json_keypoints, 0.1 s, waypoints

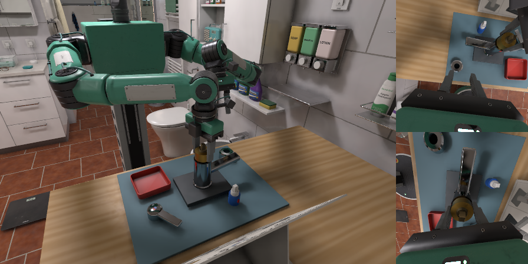R 699 48 143, 0 0 -100, 97 24 0, 49. L 579 196 201, 38 -4 -92, -11 -99 0, 40. Base. Camera 1172 -239 531, -76 43 -49, 49 87 1
{"right": {"points": [698.8, 48.4, 262.6, 665.4, 40.4, 142.6, 732.1, 56.5, 142.6]}, "left": {"points": [533.3, 200.6, 311.9, 575.9, 165.9, 201.1, 582.6, 225.6, 201.3]}, "base": [0.0, 0.0, 0.000]}

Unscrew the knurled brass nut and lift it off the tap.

{"right": {"points": [699.1, 47.0, 261.9, 685.0, 20.9, 142.0, 712.7, 72.9, 141.9]}, "left": {"points": [533.4, 200.4, 311.9, 576.0, 165.7, 201.1, 582.7, 225.4, 201.3]}, "base": [-0.1, -0.4, 0.000]}
